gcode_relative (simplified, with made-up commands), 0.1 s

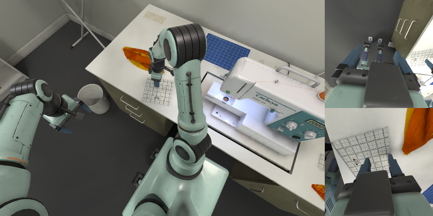R 255 -428 43, 2 -1 -100, 34 -94 2, 52. L 363 -22 215, 0 0 -100, 0 -100 0, 94. Camera -14 -48 781, 20 -32 -93, -85 -53 0

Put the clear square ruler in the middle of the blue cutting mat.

T1 G91 G1 X-2.3 Y1.1 Z-4.0 A0.1 B0.0 C0.3 S52.0
